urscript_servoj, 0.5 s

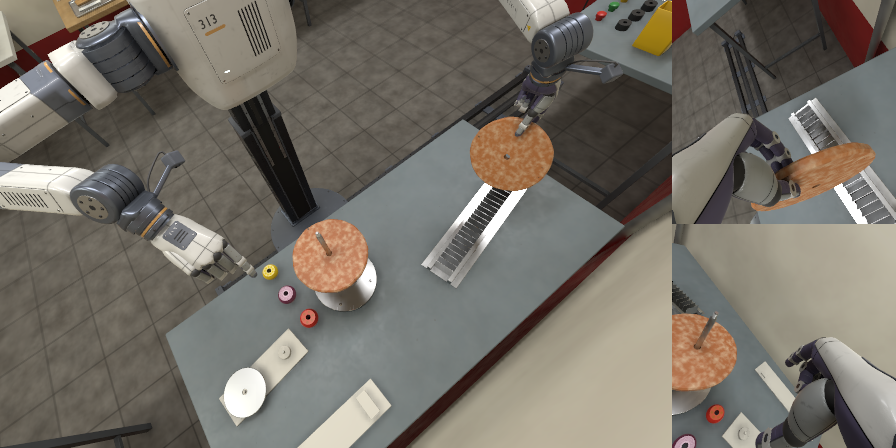R joints 96 84 -103 131 -117 44 -147, 469 -274 1125, 13 6 -99, 90 41 14, 60, tips 15 -5 124, 15 98 125, 6 43 74, -10 41 66, -21 39 59. L joints 87 61 -101 76 -99 82 -61, 571 466 1018, 8 -41 -91, 18 -89 42, 8, tips 12 -24 127, 21 -46 119, 5 -48 117, -10 -38 59, -21 -38 54. Torso joints 832. Base. Camera 797 -174 1634, -45 17 -87, 59 80 -15
servoj([1.6828, 1.4741, -1.7955, 2.2897, -2.0359, 0.7710, -2.5614]) # right
rq_move(95) # right
set_thumb([0.015, -0.005, 0.124]) # right
set_index([0.015, 0.098, 0.125]) # right
set_middle([0.006, 0.043, 0.074]) # right
set_ring([-0.010, 0.041, 0.066]) # right
set_little([-0.021, 0.039, 0.059]) # right
servoj([1.5119, 1.0571, -1.7699, 1.3252, -1.7308, 1.4226, -1.0614]) # left
rq_move(235) # left
set_thumb([0.012, -0.024, 0.127]) # left
set_index([0.021, -0.046, 0.119]) # left
set_middle([0.005, -0.048, 0.117]) # left
set_ring([-0.010, -0.038, 0.059]) # left
set_little([-0.021, -0.038, 0.054]) # left
set_torso([0.832])
set_base([0.000, 0.000, 0.0000])

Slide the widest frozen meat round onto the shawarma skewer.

servoj([1.6878, 1.4775, -1.7919, 2.2928, -2.0286, 0.7762, -2.5655]) # right
set_thumb([0.015, -0.004, 0.124]) # right
set_index([0.015, 0.099, 0.125]) # right
set_ring([-0.010, 0.040, 0.066]) # right
set_little([-0.021, 0.040, 0.059]) # right
servoj([1.4709, 1.1379, -1.6678, 1.5835, -1.3793, 1.2154, -0.9892]) # left
rq_move(255) # left
set_thumb([0.012, -0.064, 0.114]) # left
set_index([0.019, -0.031, 0.108]) # left
set_middle([0.005, -0.032, 0.105]) # left
set_little([-0.021, -0.038, 0.055]) # left
set_torso([0.830])
